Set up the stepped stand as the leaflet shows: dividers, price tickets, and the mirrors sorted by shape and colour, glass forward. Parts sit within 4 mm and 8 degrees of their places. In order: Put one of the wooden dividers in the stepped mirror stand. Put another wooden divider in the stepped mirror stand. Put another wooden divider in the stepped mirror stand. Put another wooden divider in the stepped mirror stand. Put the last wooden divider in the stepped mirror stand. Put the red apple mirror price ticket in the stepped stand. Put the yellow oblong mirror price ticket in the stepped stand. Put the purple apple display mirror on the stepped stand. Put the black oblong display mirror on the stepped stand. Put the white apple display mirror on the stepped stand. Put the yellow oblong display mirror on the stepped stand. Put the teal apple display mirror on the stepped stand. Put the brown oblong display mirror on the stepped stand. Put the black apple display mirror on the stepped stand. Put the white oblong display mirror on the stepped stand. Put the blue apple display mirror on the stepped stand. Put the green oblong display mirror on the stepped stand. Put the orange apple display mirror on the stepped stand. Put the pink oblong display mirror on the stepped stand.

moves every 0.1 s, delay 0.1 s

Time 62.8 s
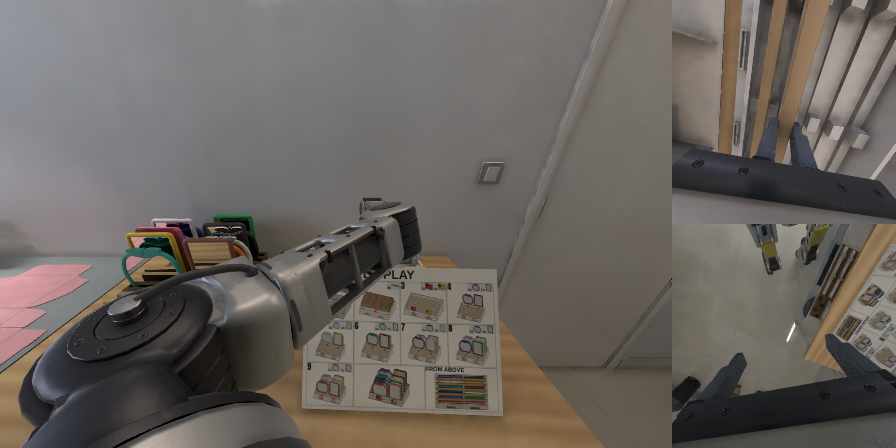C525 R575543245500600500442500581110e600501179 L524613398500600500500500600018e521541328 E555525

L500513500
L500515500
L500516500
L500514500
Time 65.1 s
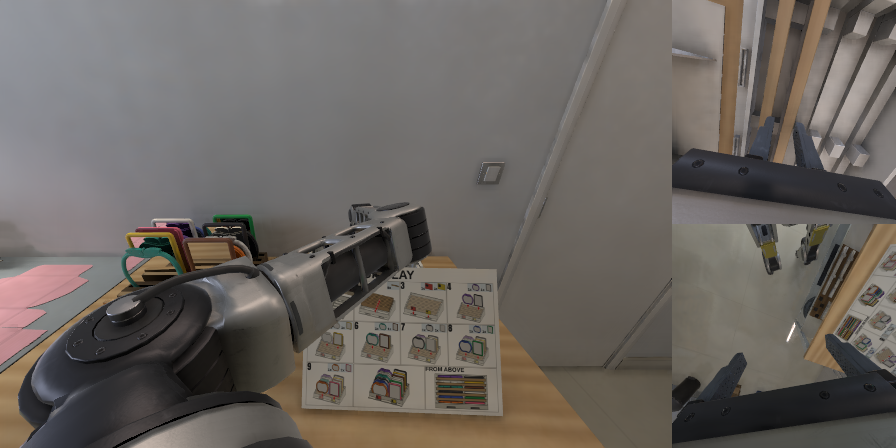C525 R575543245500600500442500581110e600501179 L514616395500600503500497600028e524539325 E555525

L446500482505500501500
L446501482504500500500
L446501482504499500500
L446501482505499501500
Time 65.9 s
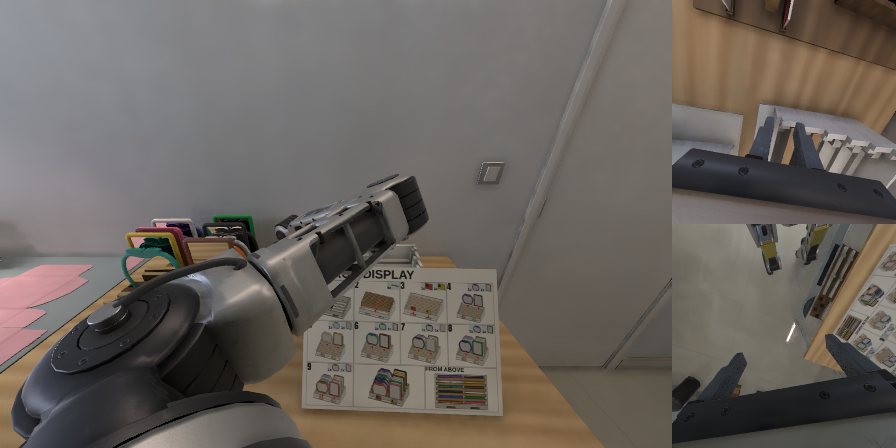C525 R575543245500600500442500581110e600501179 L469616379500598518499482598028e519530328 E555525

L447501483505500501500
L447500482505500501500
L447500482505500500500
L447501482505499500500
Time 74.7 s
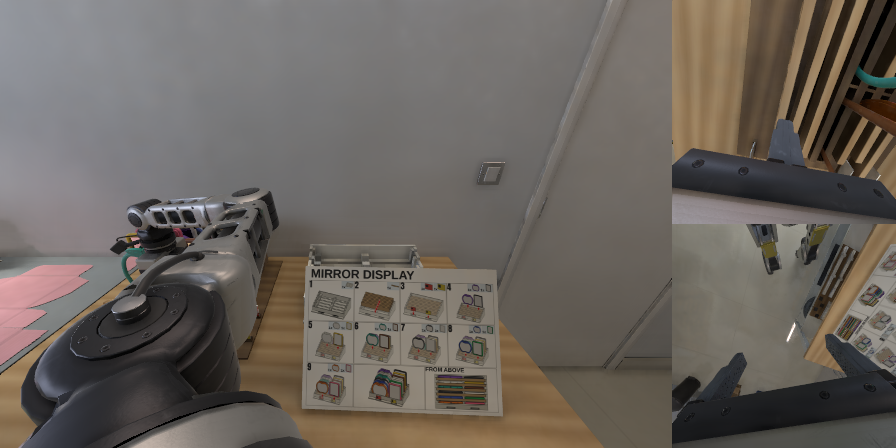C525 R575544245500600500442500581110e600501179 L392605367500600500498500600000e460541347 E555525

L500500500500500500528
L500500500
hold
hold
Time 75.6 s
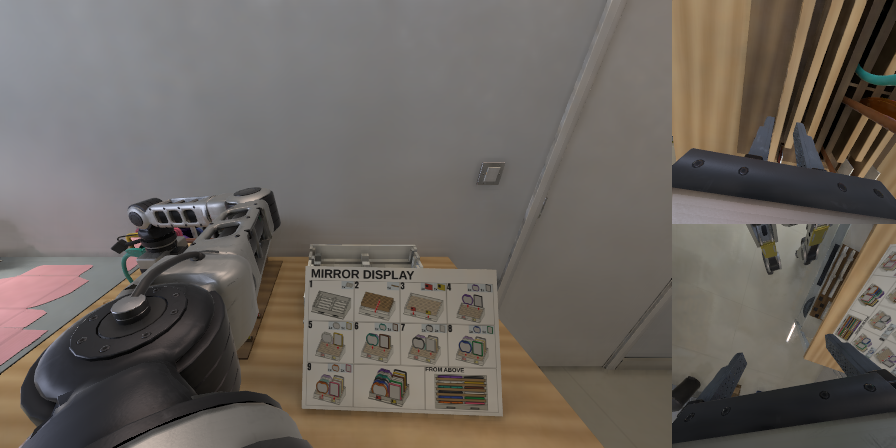C525 R575544245500600500442500581110e600501179 L393606367500600500498500600028e461541347 E555525

L508538501
L501531501
L491521500
L482516500
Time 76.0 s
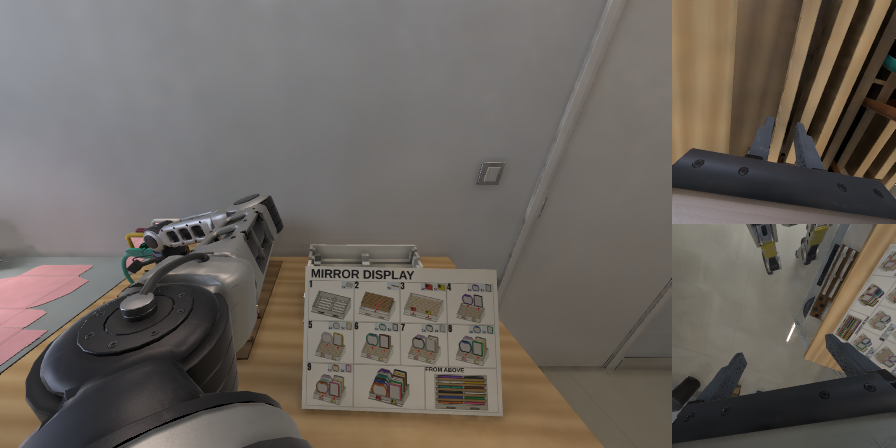C525 R575544245500600500442500581110e600501179 L395620368500600500498500600028e461544346 E555525

L480514500
L486514500
L494513500
L499508500500500500500
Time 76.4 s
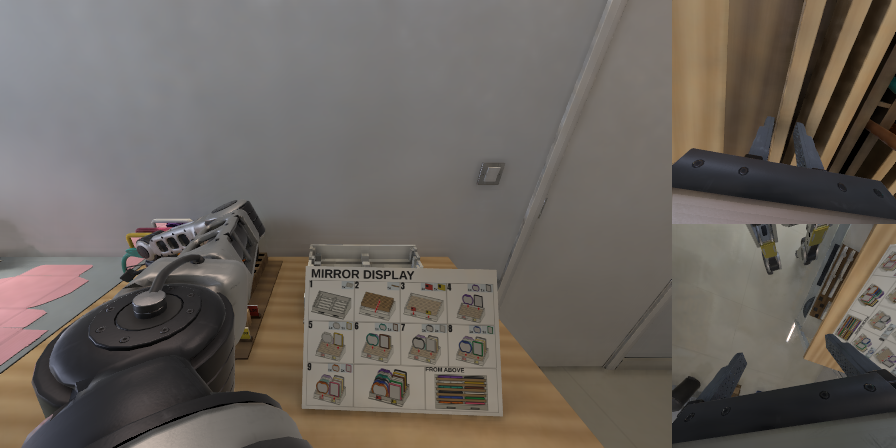C525 R575544245500600500442500581110e600501179 L388627367500600500498500600028e452547344 E555525

hold
hold
L500500500500500500472
hold
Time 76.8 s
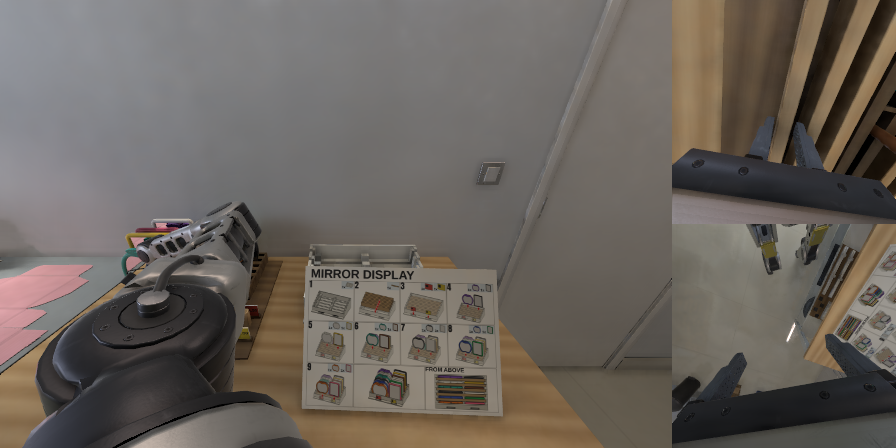C525 R575544245500600500442500581110e600501179 L388629367500600500498500600028e450547344 E555525

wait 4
L500499500
L500497500
L500494500
L500493500
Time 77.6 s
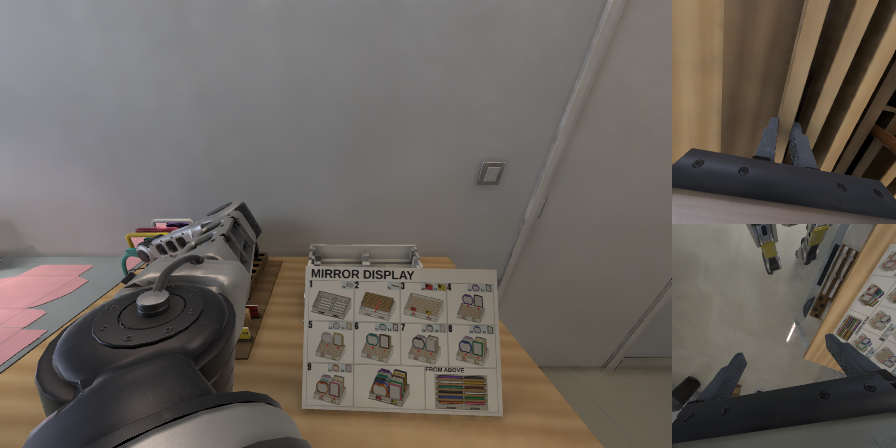C525 R575544245500600500442500581110e600501179 L388629367500600500498500600018e451547344 E555525

L500493500
L500493500
L500495500
hold
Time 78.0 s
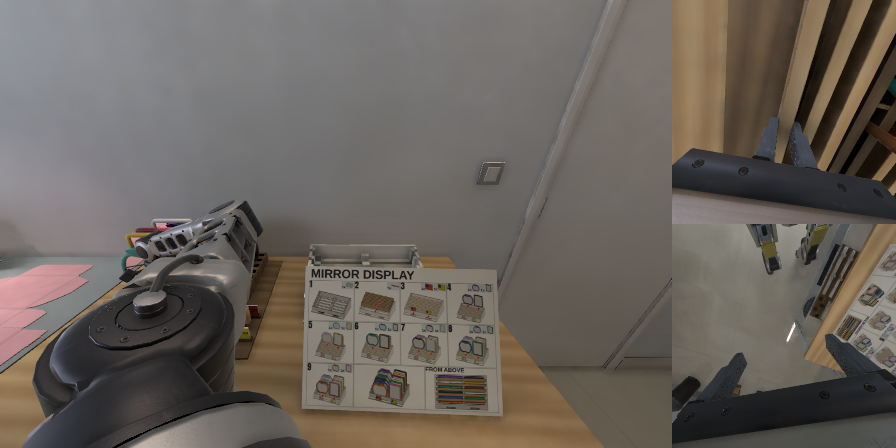C525 R575544245500600500442500581110e600501179 L388626367500600500498500600018e451546344 E555525

hold
L500488500
L500474500
L501462500
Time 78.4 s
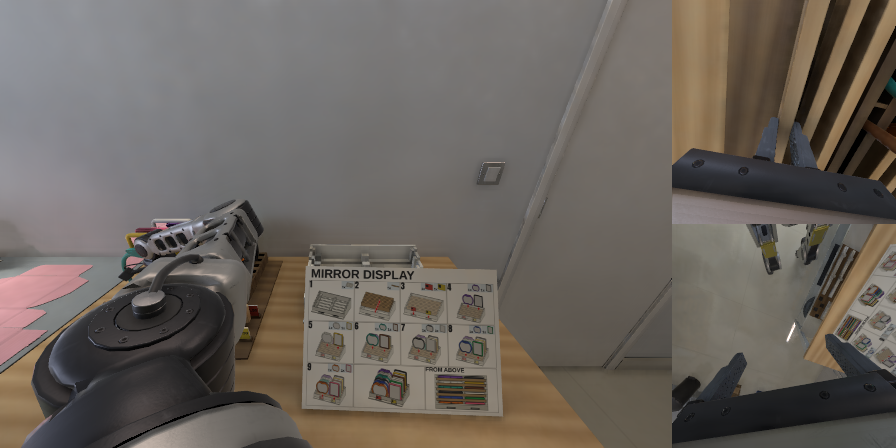C525 R575543245500600500442500581110e600501179 L388624367500600500498500600018e452546344 E555525

L503455500
L510451500
L520451500e527492504
L527452500
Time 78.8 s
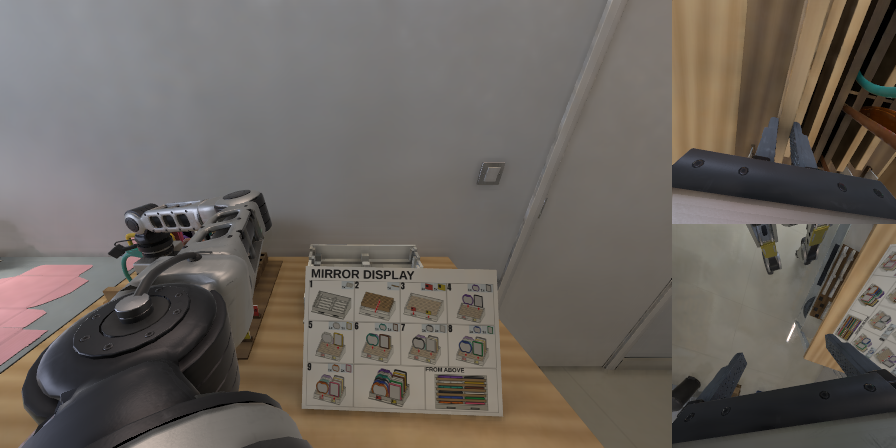C525 R575544245500600500442500581110e600501179 L390606367500600500498500600018e458541346 E555525

L530453500
L531453500
L531454500
L529457500e524476497
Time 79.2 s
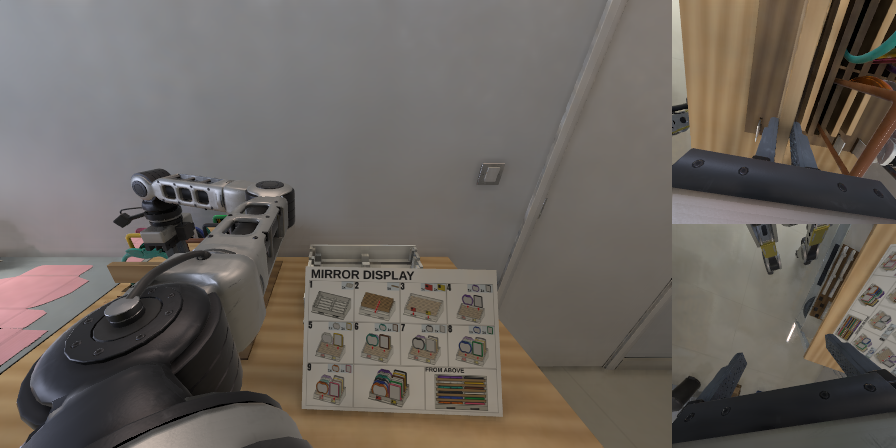C525 R575544245500600500442500581110e600501179 L402585368500600500498500600018e471537347 E555525

L527461500e522470495
L521468499e517471494
L515476499e513477494
L508487500e506486496
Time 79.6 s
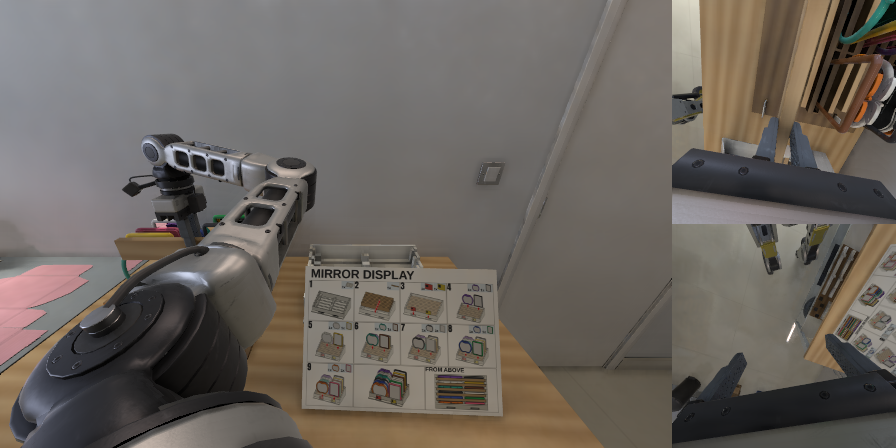C525 R575544245500600500442500581110e600501179 L413569368500600500498500600018e480526345 E555525

hold
hold
hold
B500500499
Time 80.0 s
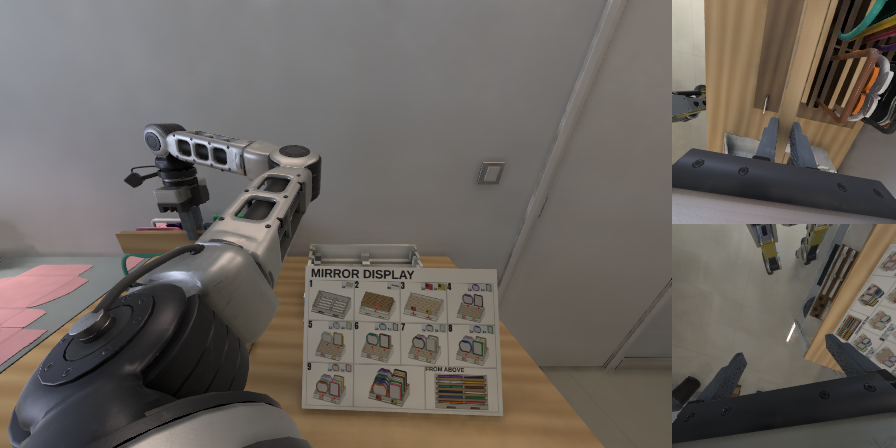C525 R575543245500600500442500581110e600501179 L415565368500600500498500600018e482522344 E555525

B500500492
B500500478
L501499500 B500500461
L502498500 B500500447
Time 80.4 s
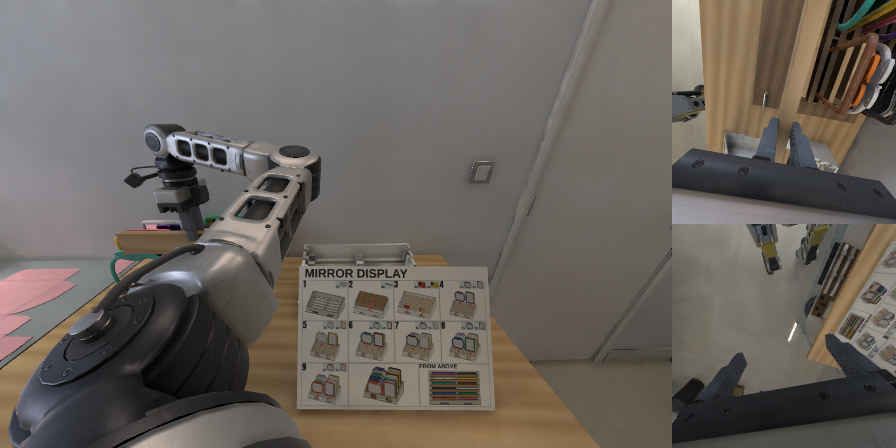C525 R575543245500600500442500581110e601501180 L415565368500600500498500600018e481522344 E555525

R501500499 L502498500 B500500438
L501499500 B500500432
R500500499 L501499500 B500500429
B500500430
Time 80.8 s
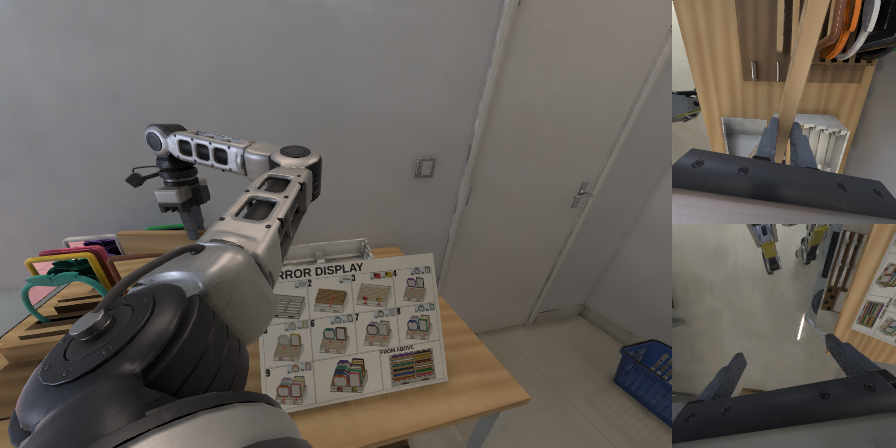C525 R575543245500600500442500581110e601501182 L416565368500600500498500600018e479522344 E555525

B500500437
B500500447
B500500459
L499500499 B500500474
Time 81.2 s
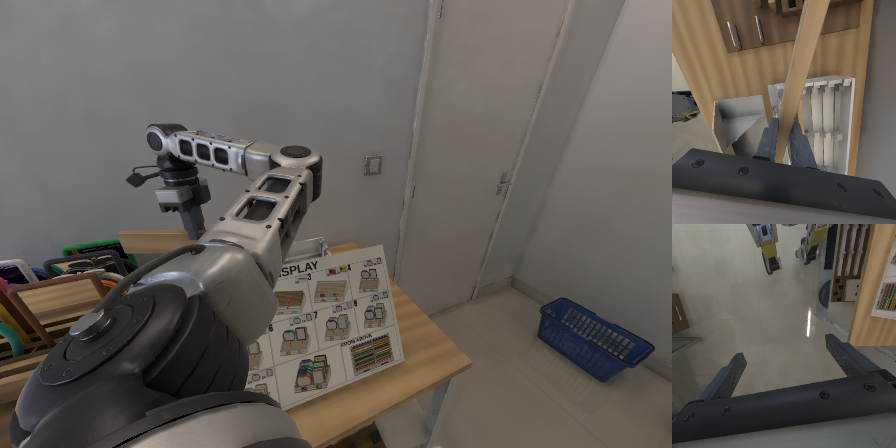C525 R575543245500600500442500581110e601501180 L416565368500600500498500600018e481522344 E555525

L498500499
R500500501
hold
L500499500
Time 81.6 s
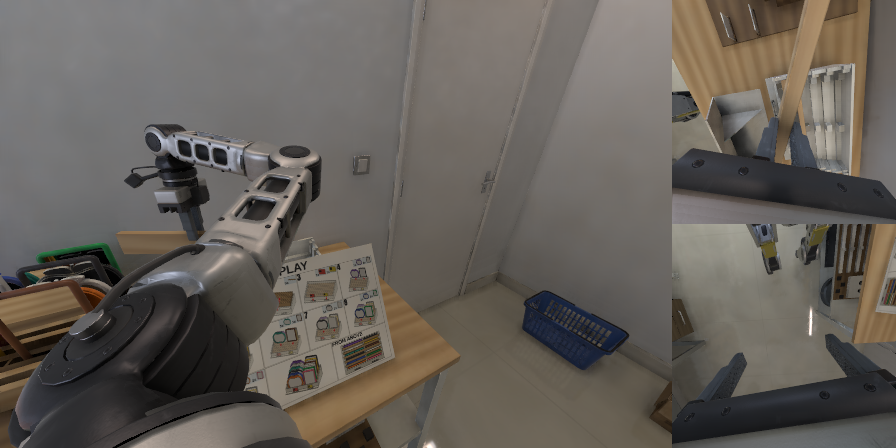C525 R575543245500600500442500581110e600501179 L415565368500600500498500600018e483522344 E555525

hold
hold
hold
L504505506500498500500
L510512512500497500500
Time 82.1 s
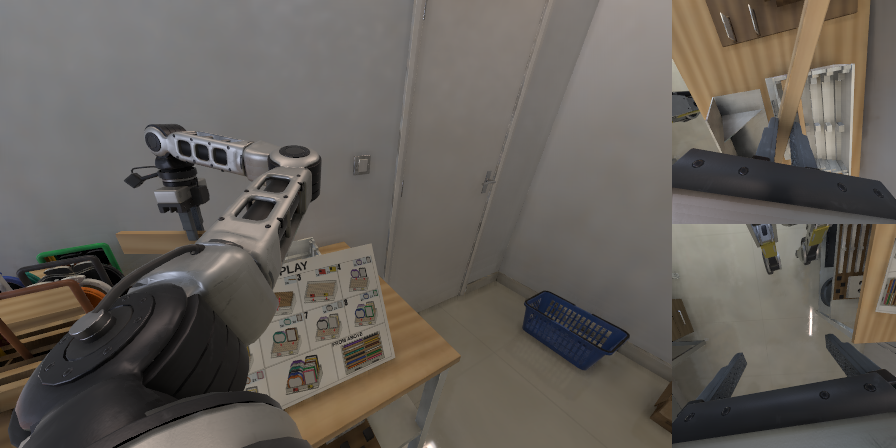C525 R575543245500600500442500581110e600501179 L415565368500600500498500600018e482522344 E555525

L516520519500494500500
L519525525500492501500
L521528528500490501500
L523530529500488500500
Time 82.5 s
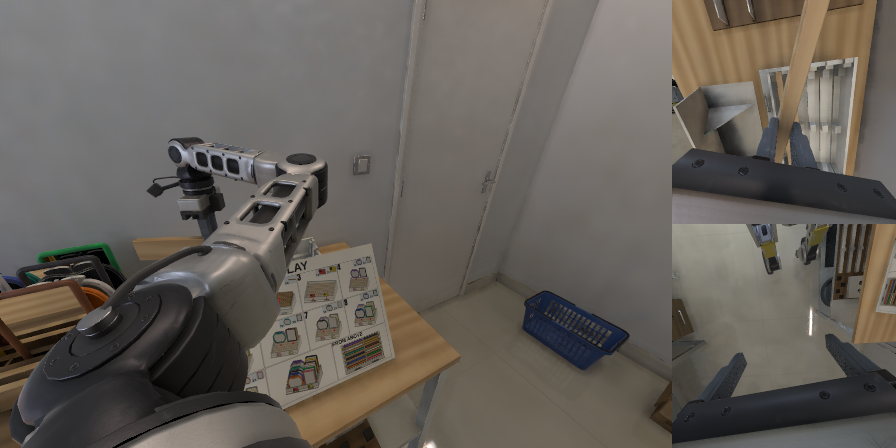C525 R575543245500600500442500581110e600501179 L421573376499600500489500599018e486526345 E555525

L523531530500487500500
L523530530500488500500
L523529529500488500500
L521528527501489500500
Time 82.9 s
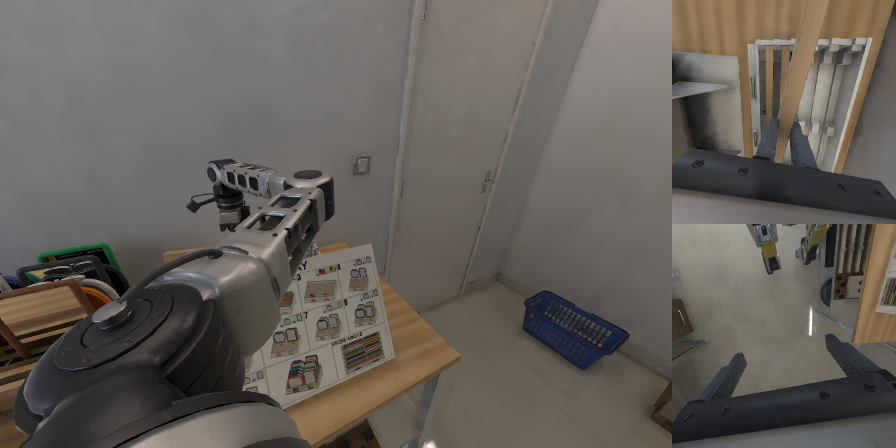C525 R575543245500600500442500581110e600501179 L431587389499600499472501596018e488533345 E555525

L518524524501492500500
L515519519500494500500
L511513514500496500500
L507509509501497500500
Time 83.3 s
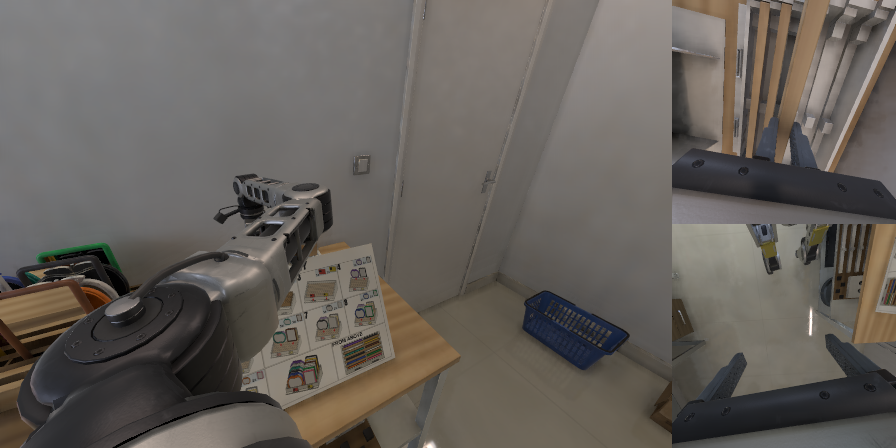C525 R575543245500600500442500581110e600501179 L439598399499600499459501591018e487539345 E555525

L503504504
L501500501
hold
hold
hold
